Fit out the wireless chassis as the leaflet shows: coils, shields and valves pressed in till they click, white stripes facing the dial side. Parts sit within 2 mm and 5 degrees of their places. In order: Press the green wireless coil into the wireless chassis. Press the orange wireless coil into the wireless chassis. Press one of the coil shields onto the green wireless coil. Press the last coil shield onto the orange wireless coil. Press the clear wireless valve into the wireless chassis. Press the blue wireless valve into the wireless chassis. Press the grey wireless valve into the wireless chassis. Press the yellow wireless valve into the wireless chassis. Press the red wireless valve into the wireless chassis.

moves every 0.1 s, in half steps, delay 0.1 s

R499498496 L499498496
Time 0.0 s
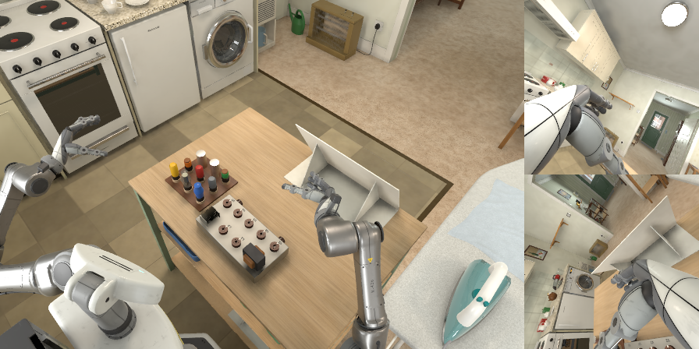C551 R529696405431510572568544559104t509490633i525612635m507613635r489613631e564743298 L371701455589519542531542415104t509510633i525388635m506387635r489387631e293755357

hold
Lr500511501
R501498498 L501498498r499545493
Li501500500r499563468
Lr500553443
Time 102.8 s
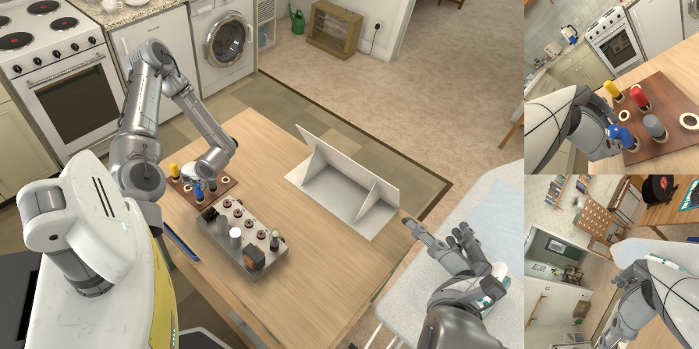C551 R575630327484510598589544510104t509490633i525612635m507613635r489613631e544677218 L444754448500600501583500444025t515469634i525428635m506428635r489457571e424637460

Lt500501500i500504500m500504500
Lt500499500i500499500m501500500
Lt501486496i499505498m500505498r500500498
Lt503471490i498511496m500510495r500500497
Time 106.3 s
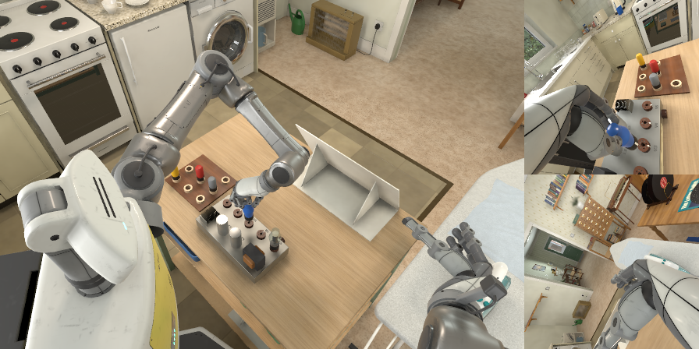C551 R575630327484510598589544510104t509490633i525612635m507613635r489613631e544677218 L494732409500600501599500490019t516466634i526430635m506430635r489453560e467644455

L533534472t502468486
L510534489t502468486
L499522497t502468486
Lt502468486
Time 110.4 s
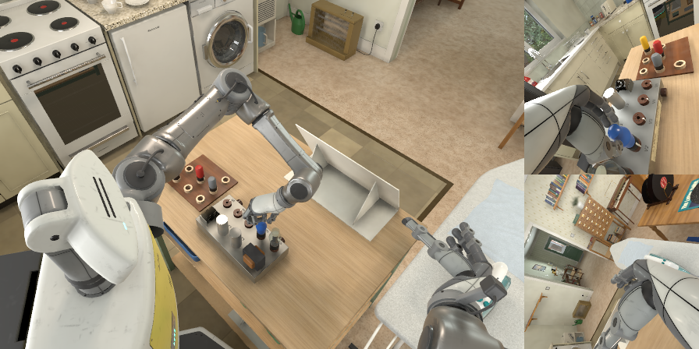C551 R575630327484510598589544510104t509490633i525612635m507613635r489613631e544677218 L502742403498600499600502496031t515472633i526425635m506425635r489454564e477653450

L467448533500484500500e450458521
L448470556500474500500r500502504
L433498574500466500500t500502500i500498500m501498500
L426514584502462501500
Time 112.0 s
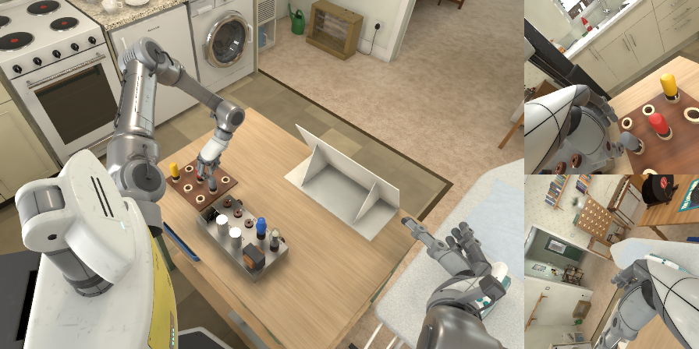C551 R575630327484510598589544510104t509490633i525612635m507613635r489613631e544677218 L455749460500600500565500576035t514475634i526424635m507423635r489457571e420636460

hold
hold
hold
hold
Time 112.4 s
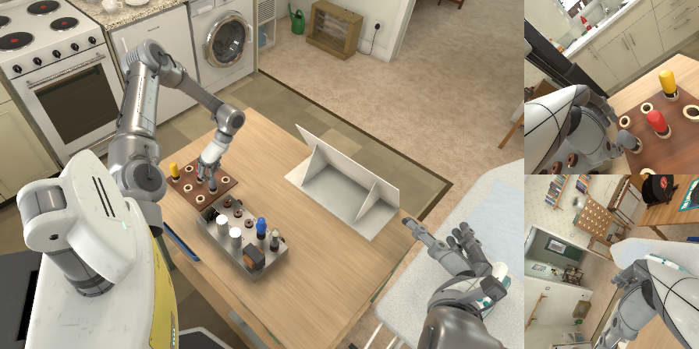C551 R575630327484510598589544510104t509490633i525612635m507613635r489613631e544677218 L455751460500600500565500576035t514475634i526424635m507423635r489457571e422637460

hold
hold
L501498496
hold
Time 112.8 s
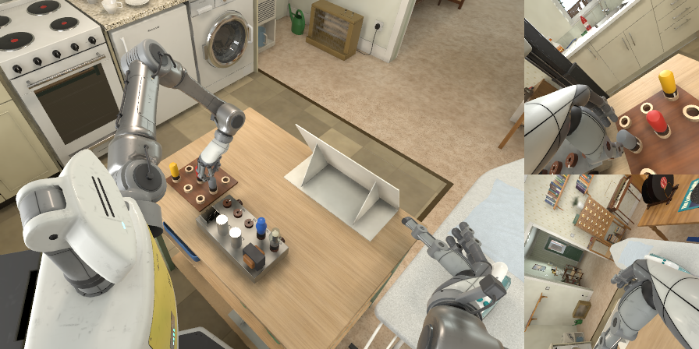C551 R575630327484510598589544510104t509490633i525612635m507613635r489613631e544677218 L455751460500600500566500576035t514475634i526424635m507423635r489457571e422637460

hold
hold
L496510499
L496524499
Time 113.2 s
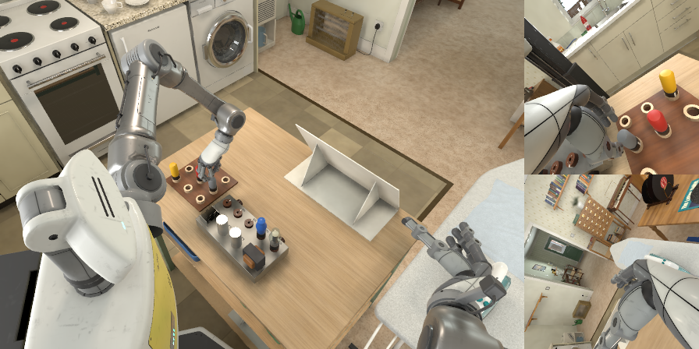C551 R575630327484510598589544510104t509490633i525612635m507613635r489613631e544677218 L455751460500600501566500576035t514475634i526424635m507423635r489457571e422637460

L496536499e528520506
L498538499e528524506
L500530500
L499522497t500498500i500501500m500501500
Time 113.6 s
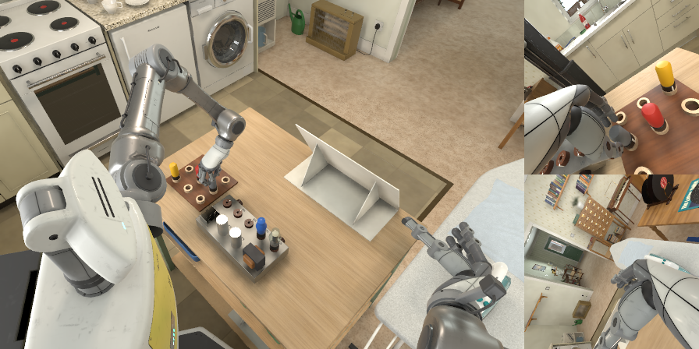C551 R575630327484510598589544510104t509490633i525612635m507613635r489613631e544677218 L455759460500600500566500576035t514475634i526424635m507423635r489457571e426642461

L499512497t501494500i500504500m500505500
L497506497
Lt501495500i500504500m500505500
Lt501496500i500504500m500505500
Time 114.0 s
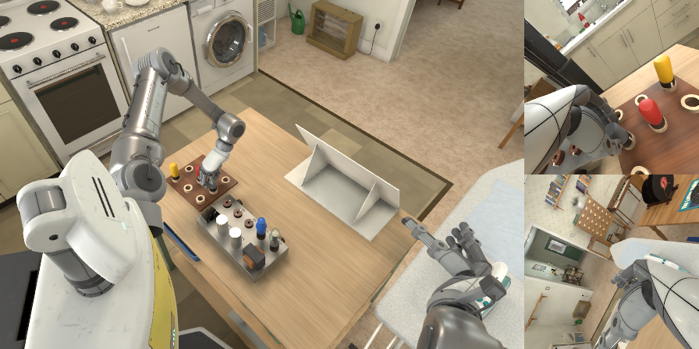C551 R575630327484510598589544510104t509490633i525612635m507613635r489613631e544677218 L455761460500600500566500576026t515470634i526428635m506428635r489457571e427644461

Lt500501500i500504500m500499500
Lt500499500i500499500m500501500
Lt502483495i499506498m500508497r500500499
Lt503470489i498512496m500514494r500500497
Lt503470489i498514496m500514494
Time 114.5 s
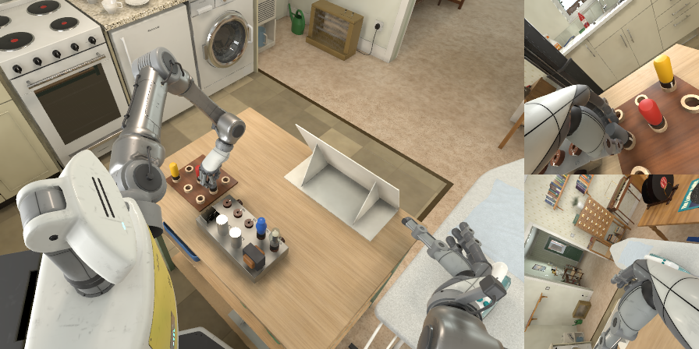C551 R575630327484510598589544510104t509490633i525612635m507613635r489613631e544677218 L455761460500600500566500576024t515469634i526429635m507429635r489457571e427643461

L499498497t503472490m499515494r500500497
L499496497t503473490i498515496r500500497
L499482497t503472489r500500497
L499462496t503472489r500500497
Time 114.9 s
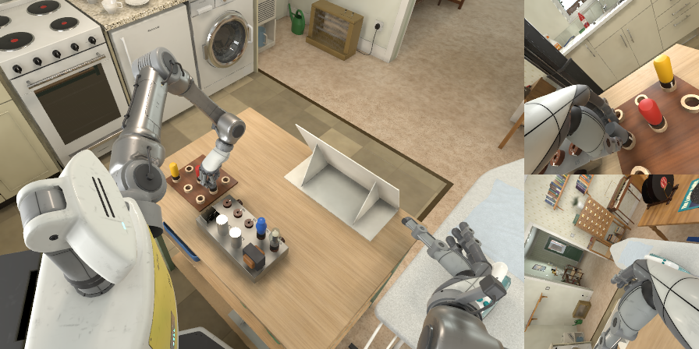C551 R575630327484510598589544510104t509490633i525612635m507613635r489613631e544677218 L455761460500600500566500576021t516467634i526430635m506430635r489457567e427643461

L506442489500506500500t503472489i498514495r500499497
L514432479500514500500t502472489r500499497
L525446464500524500500t503471489i497515495m500515494
L536470451500532500500t503467486i497517494m500517493r500499498
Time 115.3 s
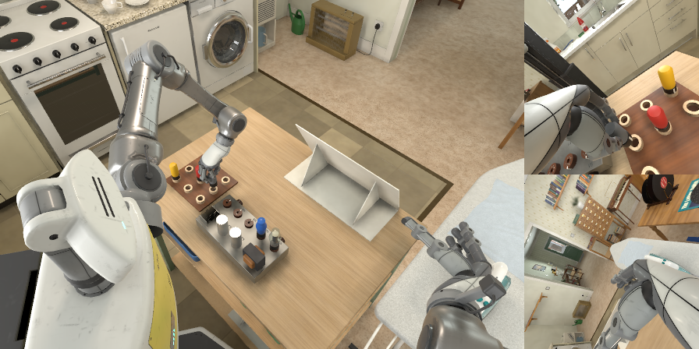C551 R575630327484510598589544510104t509490633i525612635m507613635r489613631e544677218 L456751458500600501569499572021t516467634i526430635m506430635r489456563e423638460

L542484447499536502500t504463483i497519493m500519491
L543486445499536502500t504461482i497520493m500520491r500499499
L543484445499536502500t504462482m499520491r500498499
L541484444500536500500t504462482
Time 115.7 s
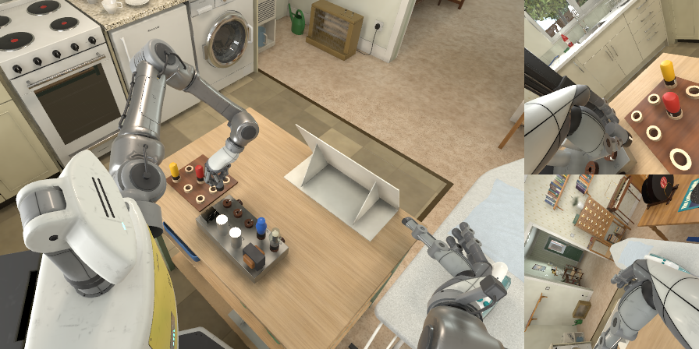C551 R576630327484510598589544510104t509490633i525612635m507613635r489613631e544677218 L466746446500600501586500550021t516467634i525430635m507430635r489455561e430639461

L541484444500536500500t504462482
L541484444500536500500t504462482i498521492e559512500
L543484445500536500500t504462482e565510497
L543484445500536500500t504462482
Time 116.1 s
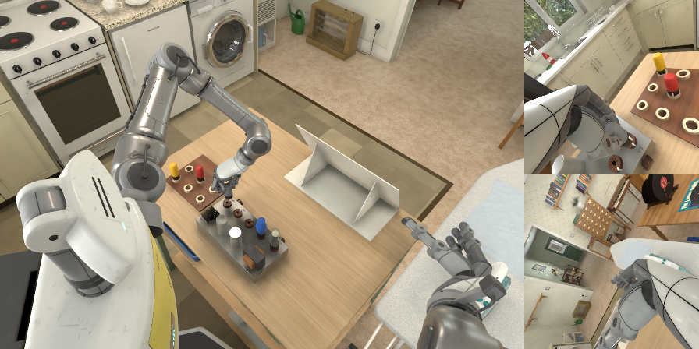C551 R575630327484510598589544510104t509490633i525612635m507613635r489613631e544677218 L474743436500600501596499529021t516466634i525429635m506430635r489453560e438640461

L541484444499536502500t503463483
L541484444499536502500t503463483
L540486446500536500500t503462483
L540488446500536500500t503462483
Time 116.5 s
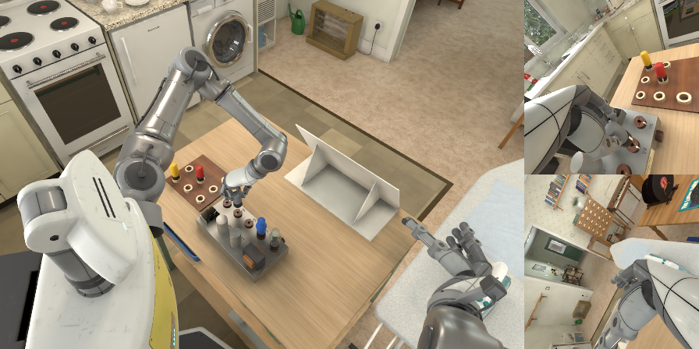C551 R575630327484510598589544510104t509490633i525612635m507613635r489613631e544677218 L483740425500600500600500503020t516466634i527430635m506430635r489453560e451643459

L534500451500532500500t503462483
L529516459500526500500t503465485i496518494m500518492
L517528476500516500500t502469487i496517494m500516493
L503532491t501474490i497514495m500514494
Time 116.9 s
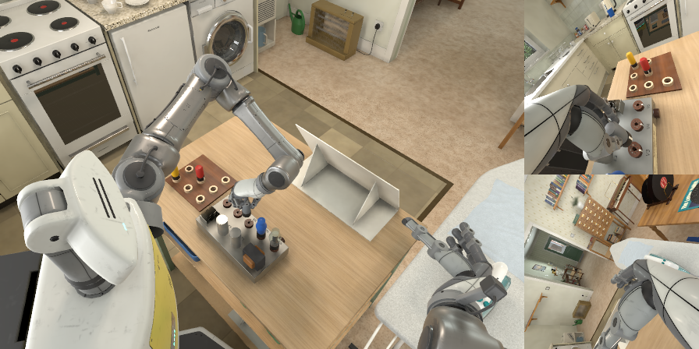C551 R575630327484510598589544510104t509490633i525612635m507613635r489613631e544677218 L490741415500600500598500479020t516466634i526430635m506430635r489453560e465647456

L496520499t501471489i498516495m500515494
Lt501473490i498515495m500514494
L498498499t501473490
Lt501473489
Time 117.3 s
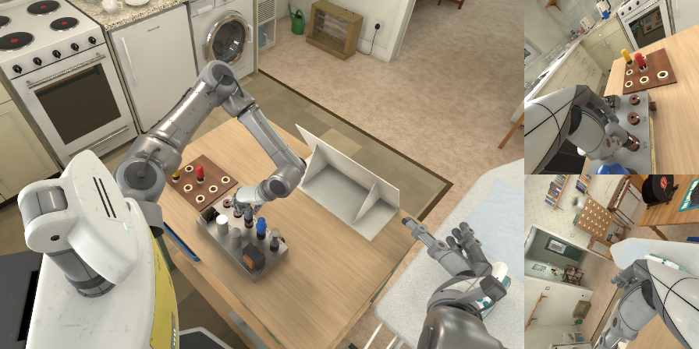C551 R575630327484510598589544510104t509490633i525612635m507613635r489613631e544677218 L491746414500600500597500477021t516467634i526430635m506430635r489453560e467650455

L499500497t501473489
L499506497503502499500t501473490
L501514498504504499500t501473490
L501522498504504499500t500473490
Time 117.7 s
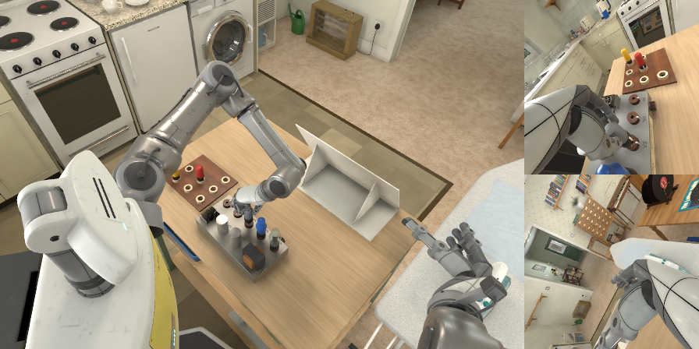C551 R575630327484510598589544510104t509490633i525612635m507613635r489613631e544677218 L491746414500600501597500476021t516467634i525430635m506430635r489453560e468651455

L499528497t500473490
L497526497t500473490
L498522499t500473490
L498524499t500471489i498515495
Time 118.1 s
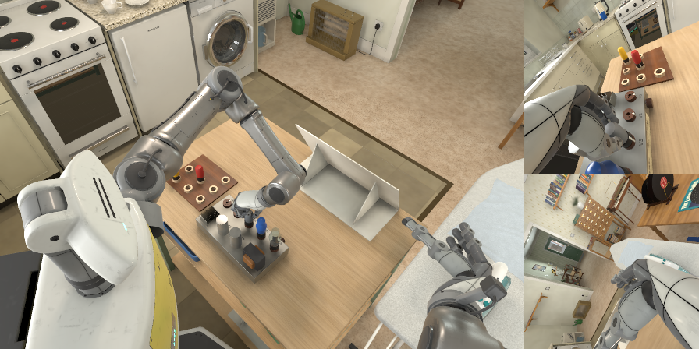C551 R575630327484510598589544510104t509490633i525612635m507613635r489613631e544677218 L491751414500600503597501474021t516467634i525430635m506430635r489453560e470654454

L498528499t504466486i498516495m500516494e515514493
L500528500t504463483i498518494m500518493
Lt505461482i497519494m500519492
L498526499t505462483
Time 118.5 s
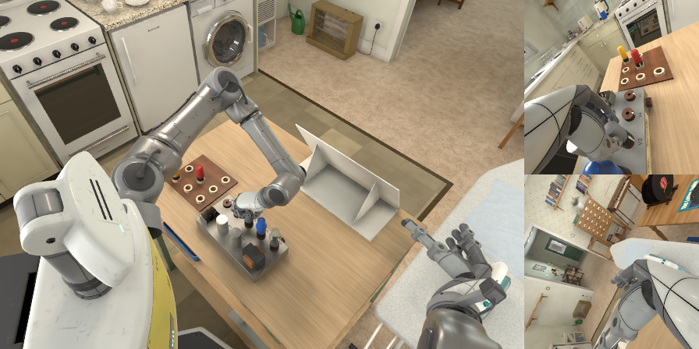C551 R575630326484510598589544510104t509490633i525612635m507613635r489613631e544677218 L491752414500600503597501475020t516466633i526430635m506430634r489453560e471654453

Lt504462483
L497524501t504462483
L497514501t504462483
L498504499t504462483
L496498499t505462482i497520493
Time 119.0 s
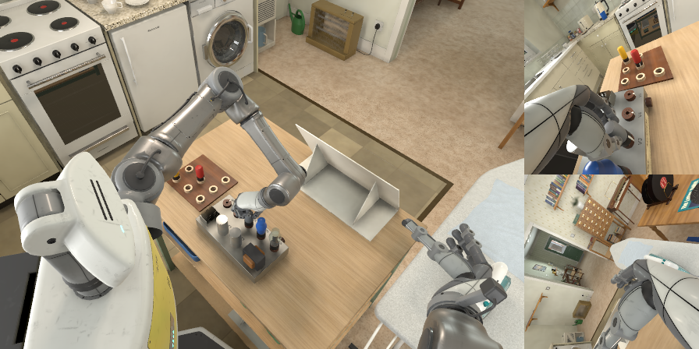C551 R575630326484510598589544510104t509490633i525612635m507613635r489613631e544677218 L492752414500600503597501475020t516466633i526429635m506429635r489453560e471654453

L496494499t504462482
L496494499t505462482
Lt505462482
Lt505462482
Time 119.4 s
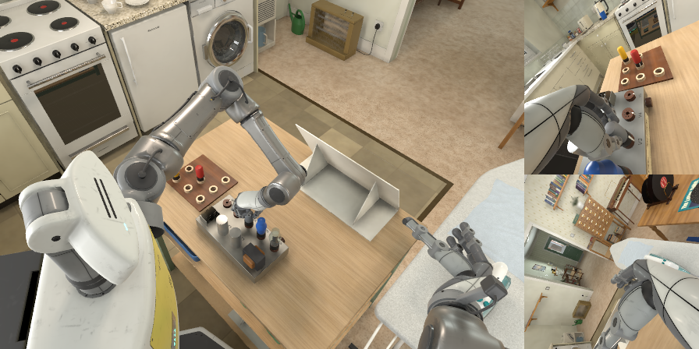C551 R576630327484510598589544510104t509490633i525612635m507613635r489613631e544677218 L492752414500600503597501475020t516466633i526429635m506429635r489453560e471654454

Lt505462482
Lt503470488i497515495m500515494
L499498497t501489497i499505499m500505498
L498502499t500501500i500499500m500499500
hold
Li500499500m500499500
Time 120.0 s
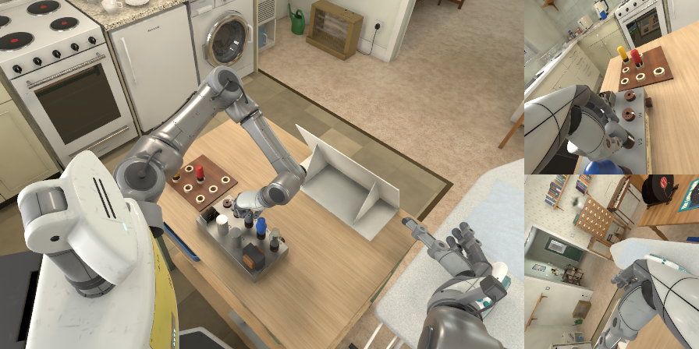C551 R575630327484510598589544510104t509490633i525612635m507613635r489613631e544677218 L491752414500600503597500475025t515469634i527428635m506428635r489453560e471654454

Lt500500499i500499500m500499500
Lt500502500i500497500m500497500
Lt499507500i500494500m500494500r500501503
Lt499507501i499495500m501494500r500503506
Lt499505500i499498500m501498500r500503507
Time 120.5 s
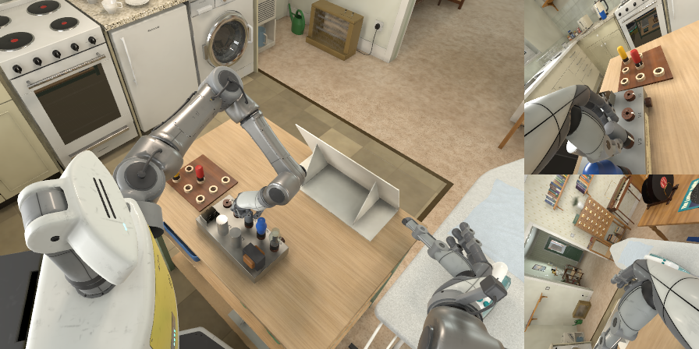C551 R575630327484510598589544510104t509490633i525612635m507613635r489613631e544677218 L491752415500600503597500474030t515471633i527424635m506425635r489453561e471654454

Lt500501500i499501500r500502507
L499488497m500502500
L499470497r500500503
L491448501
